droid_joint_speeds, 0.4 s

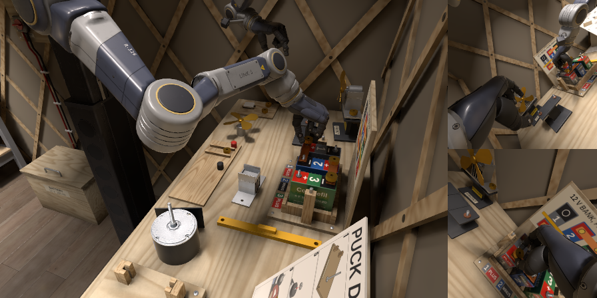R joints 11 58 -89 80 25 -64 61, 520 65 136, 2 1 -100, 94 33 2, 9, tips 13 30 124, 16 63 125, 7 45 62, -11 43 56, -22 42 51. L joints 20 99 131 116 -59 -116 -164, 364 346 260, 48 -21 -85, -78 35 -52, 31, tips 15 -15 125, 15 -78 125, 6 -43 74, -10 -41 66, -22 -39 59. Torso joints 710. Base. Camera 579 -625 574, -34 75 -57, 92 38 -5

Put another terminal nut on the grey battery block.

[-0.86, -0.02, 0.50, -0.67, -0.27, -1.20, 1.55, 1.00, 0.004, 0.017, -0.006, 0.002, -0.011, -0.003, 0.000, 0.000, 0.000, 0.000, 0.000, 0.000, 0.000, 0.000, 0.000, 0.00, -0.01, 0.01, -0.01, 0.01, 0.01, 0.00, 0.68, 0.000, 0.000, 0.000, 0.000, 0.000, 0.000, 0.000, 0.000, 0.000, 0.000, 0.000, 0.000, 0.000, 0.000, 0.000, 0.002, 0.000, 0.000, 0.000]
